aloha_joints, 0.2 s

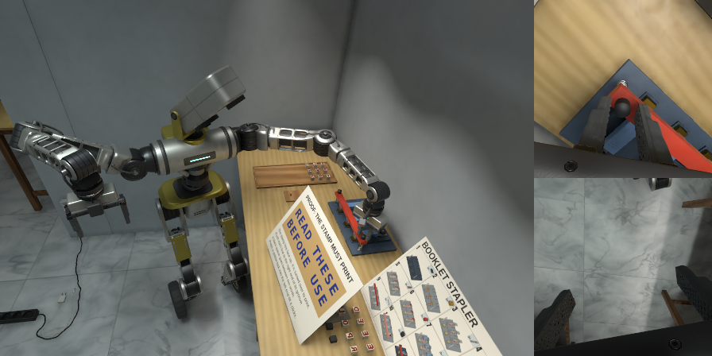R joints 3 124 20 111 130 -96 29, 318 -341 328, 0 0 -100, 0 100 0, 110. L joints 98 55 -107 57 99 -84 103, 521 474 103, 0 0 -100, -98 -22 0, 27. Torso joints 367. Base. Camera 1066 -247 1009, -68 38 -63, 46 89 4
[1.704, 0.966, -1.860, 0.996, 1.727, -1.462, 1.804, 0.25, 0.044, 2.163, 0.354, 1.937, 2.269, -1.678, 0.501, 1.00, 0.367, 0.000, 0.000, 0.000]

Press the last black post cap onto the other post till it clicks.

[1.741, 0.974, -1.847, 1.011, 1.718, -1.508, 1.813, 0.25, 0.044, 2.162, 0.354, 1.938, 2.269, -1.678, 0.502, 1.00, 0.367, 0.000, 0.000, 0.000]
